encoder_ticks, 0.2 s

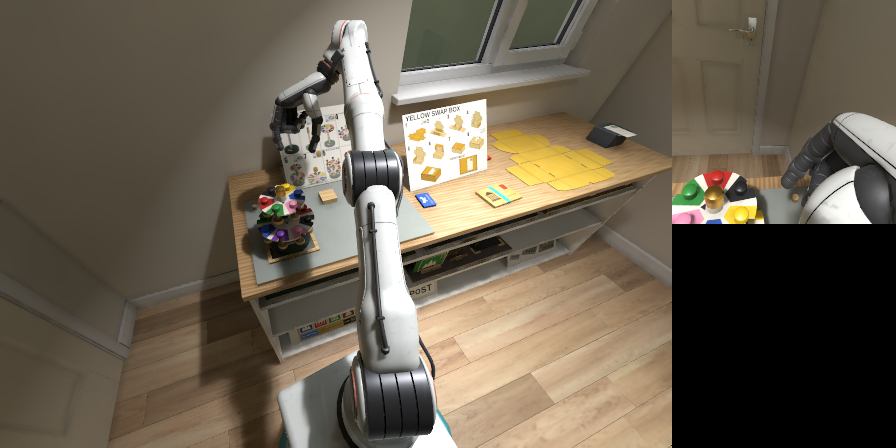R joints 22 50 26 -12 144 -113, 671 -76 311, -34 23 -91, 56 83 0, 46, tips 21 20 176, 21 113 178, 9 62 106, -14 57 93, -31 55 85. Torso joints 400. Camera 15 120 688, 62 -31 -72, -44 -90 0
2296,2619,2345,1907,3688,762,46,21,20,176,21,113,178,9,62,106,-14,57,93,-31,55,85,400

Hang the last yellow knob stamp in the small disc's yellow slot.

done
